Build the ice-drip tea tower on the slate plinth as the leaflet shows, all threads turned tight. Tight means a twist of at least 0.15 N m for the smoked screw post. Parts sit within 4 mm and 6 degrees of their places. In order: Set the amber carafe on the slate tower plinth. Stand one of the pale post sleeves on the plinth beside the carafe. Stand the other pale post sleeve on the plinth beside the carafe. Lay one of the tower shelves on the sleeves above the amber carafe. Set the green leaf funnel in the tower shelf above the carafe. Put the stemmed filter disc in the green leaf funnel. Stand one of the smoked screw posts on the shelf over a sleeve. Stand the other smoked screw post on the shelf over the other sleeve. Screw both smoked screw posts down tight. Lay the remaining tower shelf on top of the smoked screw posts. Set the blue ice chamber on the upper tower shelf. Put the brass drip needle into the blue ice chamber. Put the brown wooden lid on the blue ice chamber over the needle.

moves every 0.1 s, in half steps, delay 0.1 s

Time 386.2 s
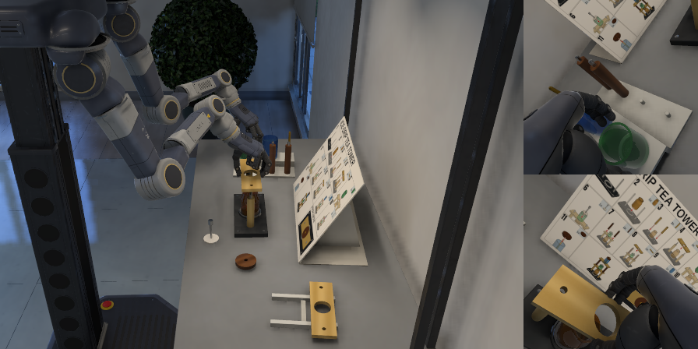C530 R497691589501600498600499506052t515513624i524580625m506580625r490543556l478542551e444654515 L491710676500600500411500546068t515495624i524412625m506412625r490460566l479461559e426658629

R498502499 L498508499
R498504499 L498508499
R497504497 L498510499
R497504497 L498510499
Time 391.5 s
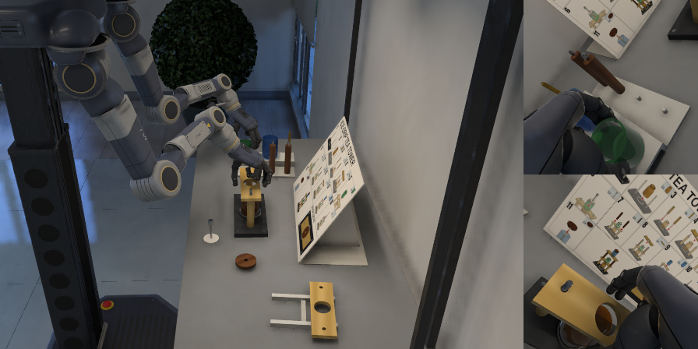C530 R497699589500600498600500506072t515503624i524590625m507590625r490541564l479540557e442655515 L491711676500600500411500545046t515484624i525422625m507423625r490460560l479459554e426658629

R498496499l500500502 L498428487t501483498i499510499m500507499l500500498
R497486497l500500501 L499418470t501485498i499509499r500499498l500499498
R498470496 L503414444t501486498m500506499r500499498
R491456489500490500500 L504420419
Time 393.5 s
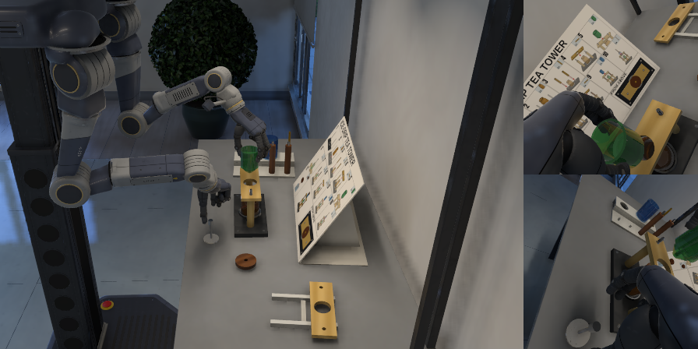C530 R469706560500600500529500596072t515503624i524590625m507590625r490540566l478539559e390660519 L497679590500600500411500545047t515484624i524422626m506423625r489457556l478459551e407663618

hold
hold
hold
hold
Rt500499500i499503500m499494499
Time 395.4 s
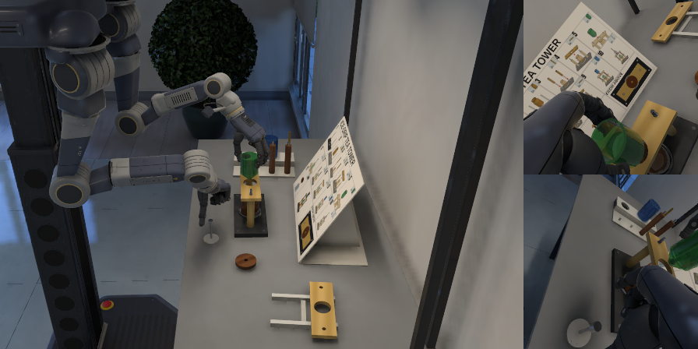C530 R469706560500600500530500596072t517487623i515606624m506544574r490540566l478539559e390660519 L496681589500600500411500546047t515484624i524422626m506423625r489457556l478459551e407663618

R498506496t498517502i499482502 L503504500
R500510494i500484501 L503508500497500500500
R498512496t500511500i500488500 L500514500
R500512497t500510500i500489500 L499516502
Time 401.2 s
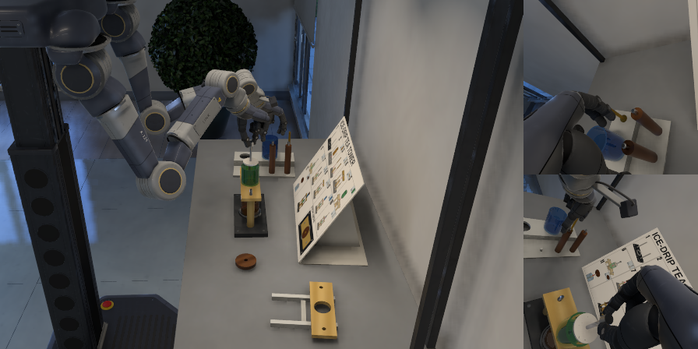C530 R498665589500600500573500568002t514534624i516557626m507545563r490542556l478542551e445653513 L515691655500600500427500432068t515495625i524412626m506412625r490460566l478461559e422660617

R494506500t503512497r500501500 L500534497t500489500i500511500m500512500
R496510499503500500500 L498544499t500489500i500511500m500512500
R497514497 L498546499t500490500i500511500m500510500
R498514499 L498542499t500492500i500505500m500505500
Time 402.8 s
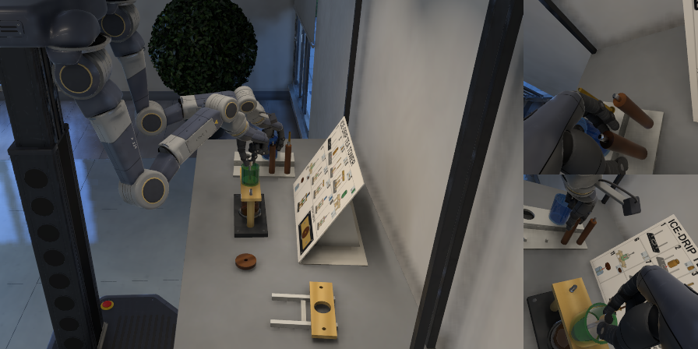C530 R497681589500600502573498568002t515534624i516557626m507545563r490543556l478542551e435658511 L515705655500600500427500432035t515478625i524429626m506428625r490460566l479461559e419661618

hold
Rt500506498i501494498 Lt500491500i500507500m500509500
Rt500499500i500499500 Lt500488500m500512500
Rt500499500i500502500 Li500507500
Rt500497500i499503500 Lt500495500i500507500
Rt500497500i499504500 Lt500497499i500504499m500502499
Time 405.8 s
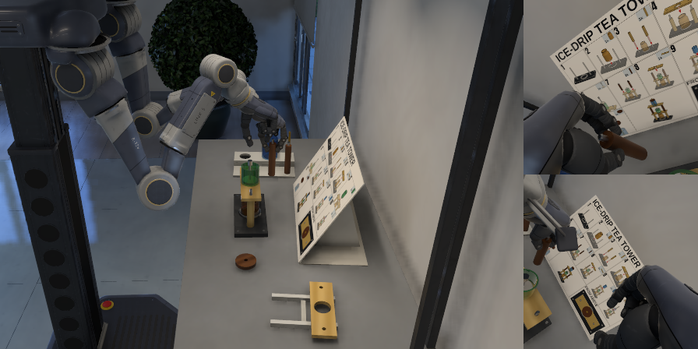C530 R503642547500600501589499545020t515523624i515572626m506543574r490540566l478539559e447651502 L512676598500600500402500481014t515467624i524438625m506439625r490457556l478458551e420660612

R507450437497510500500 L468462400500530500500t501485495
R504466459499506502500 L457466415500528500500
R502484483 L447470435498526499500t501485495i499508498m500508497
L447482454497520500500t501484495
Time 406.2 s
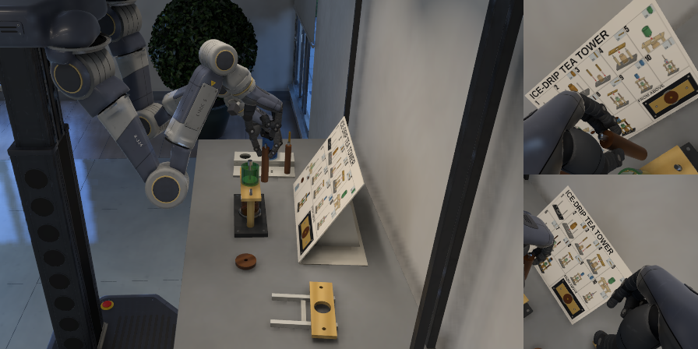C530 R505632535500600500592500539020t515523624i515572626m506543574r490540566l478539559e452647498 L503667576501600500400501506014t515467624i524438625m506439625r490457556l478458551e420660610

L457496470499512502500
L472504481500508500500t501485495
Lt501486496
Li498507498m500507497
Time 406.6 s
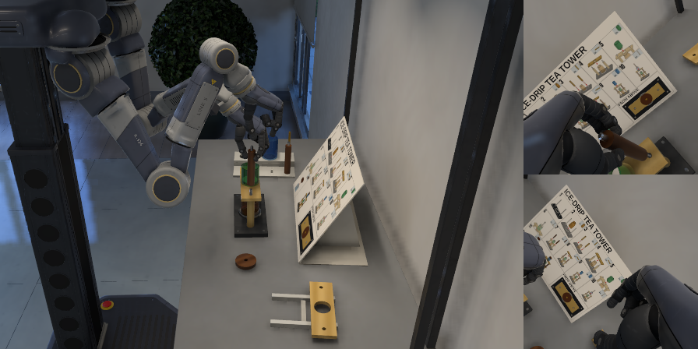C530 R505632535500600500592500539020t515523624i515572626m506543574r490540566l478539559e452647498 L497667571501600500401501513014t515467624i524438626m506439625r490457556l478458551e417661611

L499498502t501487496
Li498506498
Lt501488496i499506498m500506498
hold
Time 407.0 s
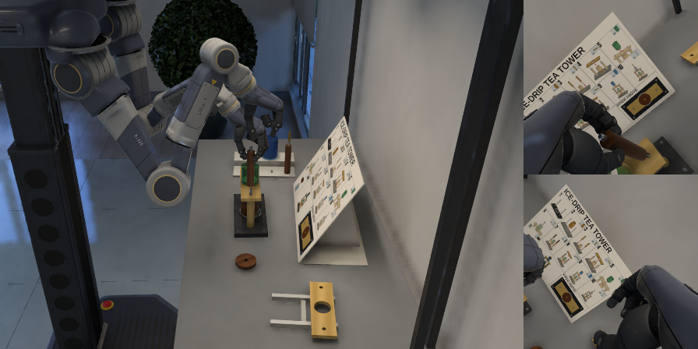C530 R505632535500600500592500539020t515523624i515572626m506543574r490540566l478539559e452647498 L497667571500600499401501513014t515467624i523438626m506439625r490457556l478458551e418661611

R496500502 L497500503
hold
R497498503
hold
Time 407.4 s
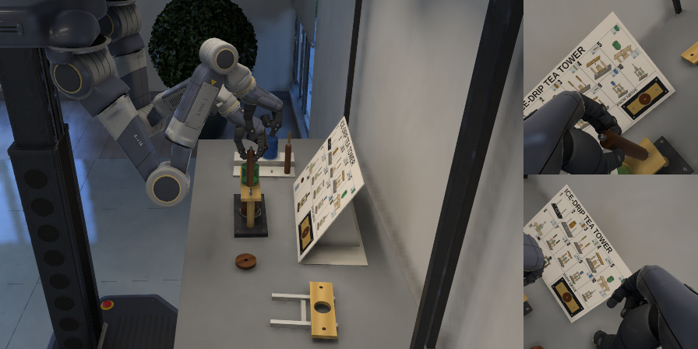C530 R505633535500600500592500539020t515523624i515572626m506543574r490540566l478539559e452647499 L497667572500600499401501513014t515467624i524438625m506439625r490457556l478458551e417661611

hold
hold
L497502500500500497500
L497506500
L497508500500500497500
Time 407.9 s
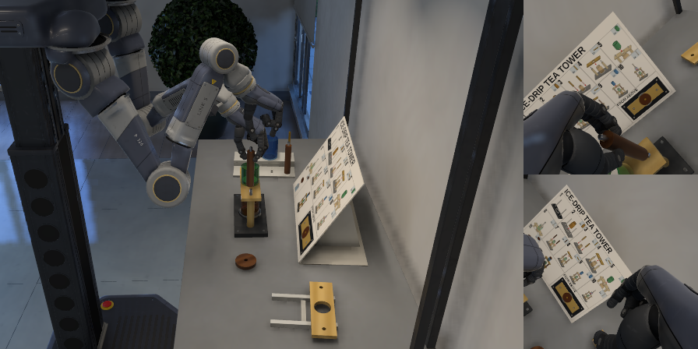C530 R505632536500600500592500539020t515523624i515572626m506543574r490540566l478539559e452647499 L497668572502600499401502513014t515467624i524438625m506439625r490457556l478458551e416661612

L499510502
L499510502
L499510502
L497510500
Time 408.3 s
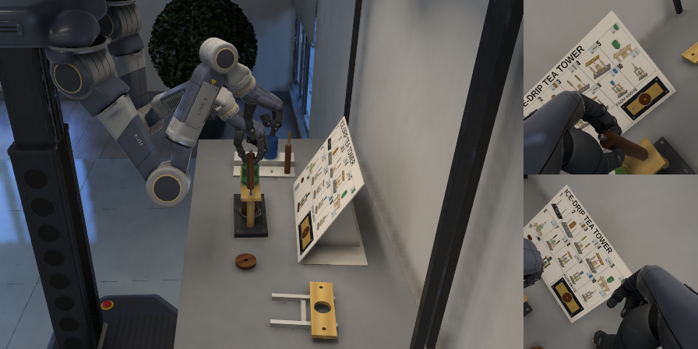C530 R505632536500600500592500539020t515523624i515572626m506543574r490540566l478539559e452647499 L497670572502600499401502513014t515467624i524438625m506439625r490457556l478458551e415661613

L497510500
L497510500
L499510502
L499510502
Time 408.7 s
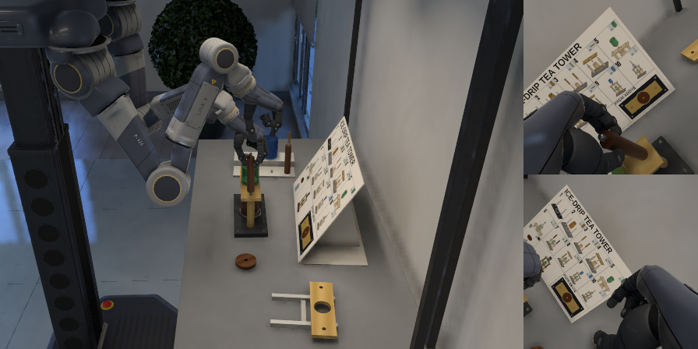C530 R505632536500600500592500539020t515523624i515572626m506543574r490540566l478539559e452647499 L497673571502600499401502513014t515467624i524438625m506439625r490457556l478458551e414662613

L499508502
hold
Lt502487496i499507497m499508496
hold
hold
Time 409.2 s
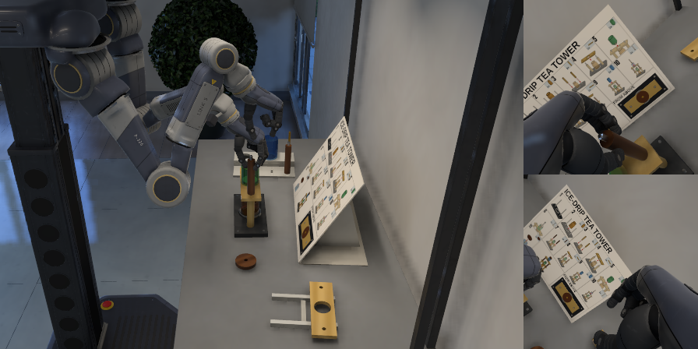C530 R505632536500600500592500539020t515523624i515572626m506543574r490540566l478539559e452647499 L497674571502600499401503513014t515467624i524438625m506439625r490457556l478458551e413662614

Rt500499500i501502500m500500501 L496498502i498507498
Rt500491502i501511502m499501513
Rt500478501i503520501m498517537
Rt500471500i506527499m498541548
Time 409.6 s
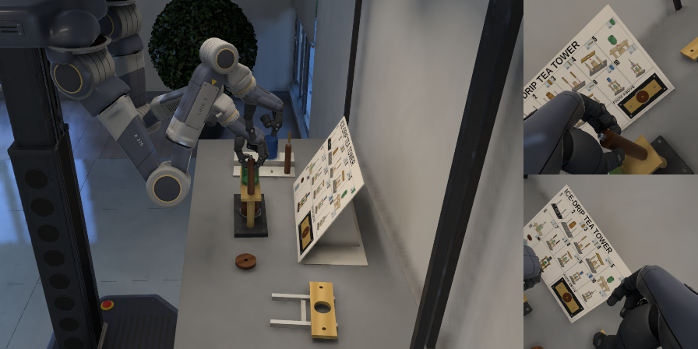C530 R505632536500600500592500539034t515514626i516582628m505544589r490540566l478539559e452647499 L497674571502600499401502513014t515467624i524437625m506439625r490457556l478458551e413662614

Rt500474497i506520498m499555537
Ri506515497m502548516
Rt500492498m502525501
Rm502512499
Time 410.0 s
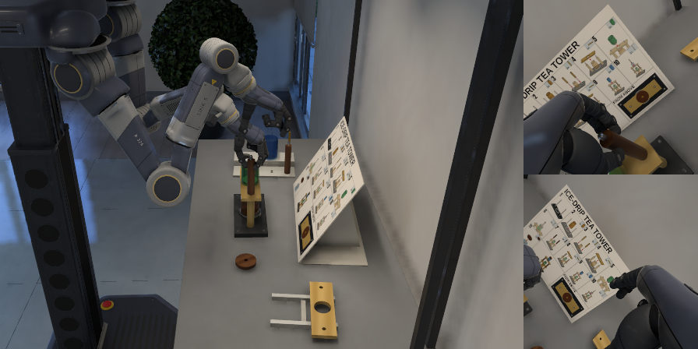C530 R505632536500600500592500539096t515489623i523605625m506601626r490540566l478539559e452647499 L497674571502600499401502513014t515467624i524437625m506439625r490457556l478458551e413662614

hold
Rt500501500i500499500m500499500 Lt501485495i499509497m500509496
Rt500509502i500490501m500487501 Lt500493498i499504499m500504498
Rt500512502i500488501 Lt500501500i500499500m500499500
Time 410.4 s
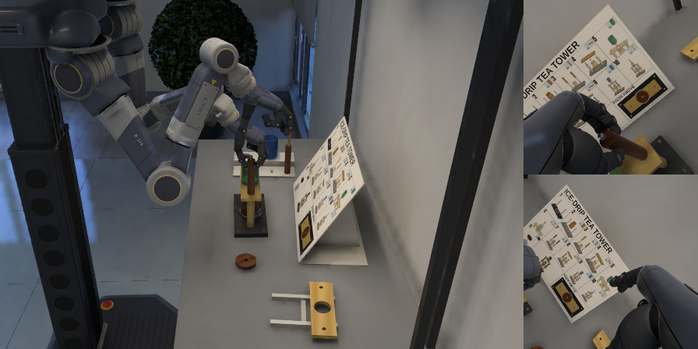C530 R505632536500600500592500539096t515490623i523602626m506602625r490540566l478539559e452647499 L497674571502600499401502513014t515467624i524437625m506439625r490457556l478458551e413662614

Rt500515501m500487500 L496496502t500502500i500498500m500498500
Rt500512500i500491499m500489500 L499494502t500503500i500497500m500497500
Rt500509500i500490500m500488500 L499484502t500504500i500497500m500497500
Rt500511500i500489500m500488500 L497470500t500508500i500493500m500492500r500502502l500501502
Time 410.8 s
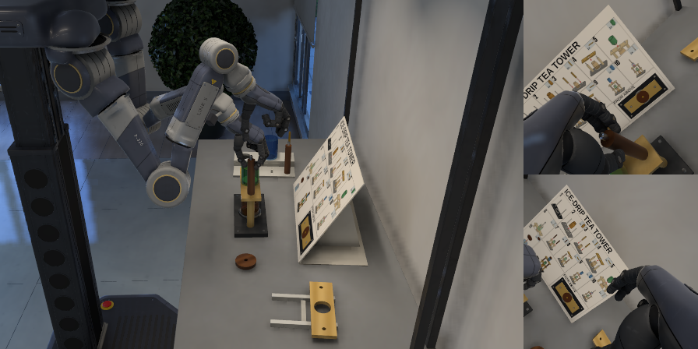C530 R505632536500600500592500539066t515506625i523588625m506585626r490540566l478539559e452647499 L497673572502600499401502512020t515470624i524434625m506435625r490457556l478458551e414661613

Rt500511500i500488500m500488500 L499454502t500508500r500501504l501502503
Rt500510500i500489500m500494500 L500444506i500496500r500502507l501502505
R495508514500496500500t500509500i500495500m500495500 L511456530i500499500l500501503
R490524536500490500500t500502500i500495500m500497500 L521484564r500500504
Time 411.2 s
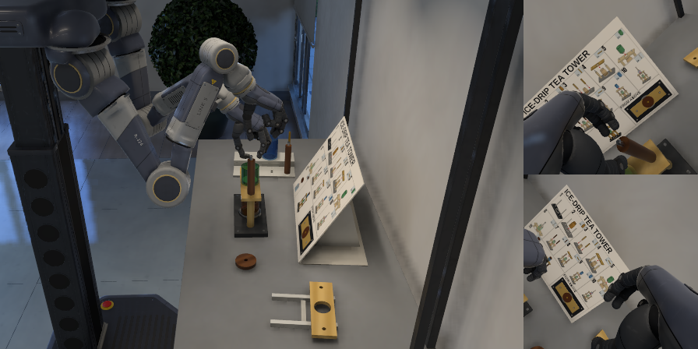C530 R505633537500600500591500540042t515517625i523575626m506575626r490540566l478539559e452647499 L498663574503600499401503513034t515477624i524428625m506428625r490459562l479460556e419660611

R484538558500484500500t500503500 L532510591t500501501r500500502l500500502
R481548574500480500500t500502499i500497499m500498499 L537528604499500502500r500500502
R479556582498478499500t501511498i500494499m500494498r500500498l501500499 L538534608r500500502
R477560587500476500500t500503499i500498499m500498499r499500500l501500500 L537536607502500501500r500500502l501500502
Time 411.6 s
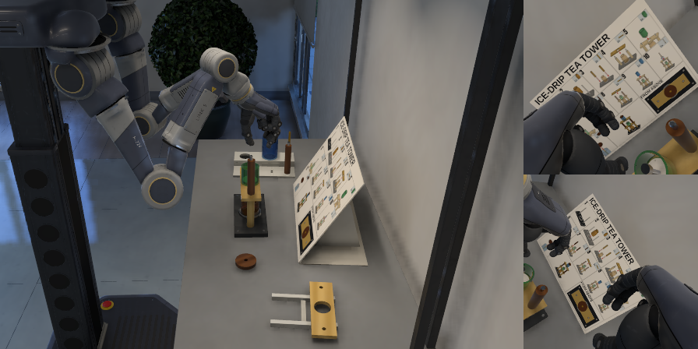C530 R502644552500600499585501553034t515522624i523571625m506571625r490540566l479539559e446652504 L506668596501600499401502513035t515478625i524428625m506428625r490459565l478461557e418661614

R479558582500478500500t501507499i500496500m500497500r500500498l500500499 L537536607r500501501
R481554574501480498500t500496501i500503501m500503501r500500501l500500501 L538534605r500501501
R484548558501484498500 L538534605l500500501
R489542540501488498500 L538536605
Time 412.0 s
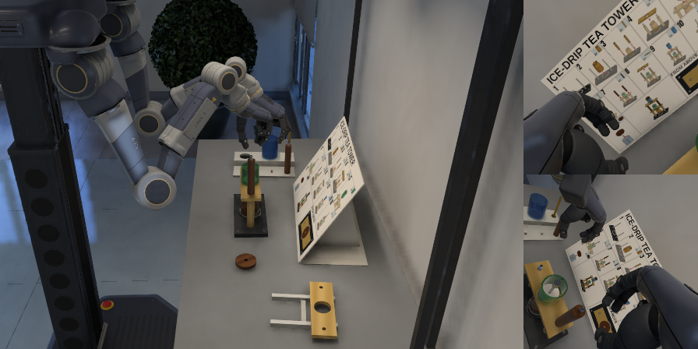C530 R498656568500600499576501565032t515524624i523571626m506571625r490540566l479539559e440656508 L515676619501600499401501513035t515478625i524428625m506428625r490460566l479461559e422660617

R493528523501492498500 L537536607
R495512509 L537534604500498500500
L535532597
L531532589
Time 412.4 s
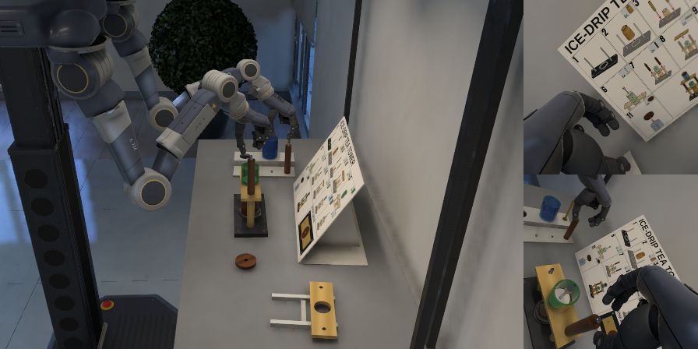C530 R497660571500600500573500568035t515522624i523572626m506571625r490540566l479539560e438657508 L524684642500600499401500512035t515478625i524428625m506428625r490460566l478461559e431657621

L526530573503500500500
L518530553
L508522531
L502508510
